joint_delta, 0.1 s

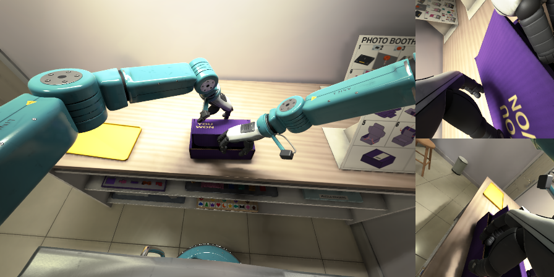R joints 113 24 -142 101 3 10 84, 453 -54 80, 1 10 -99, 13 99 10, 40, tips 15 19 125, 22 74 125, 4 75 125. L joints 86 10 -94 66 71 -56 -9, 591 19 83, 11 33 -94, -42 87 26, 94, tips 18 8 124, 20 -102 125, 4 -100 125. Torso joints 278. Base. Head 5 54. Camera 151 6 563, 58 5 -81, 8 -100 0

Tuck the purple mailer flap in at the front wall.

R498513508525484451478501t500500500i500500500m499501500 L487518505514497525500484t499491502i502502500m500500500 B500500500 E500500
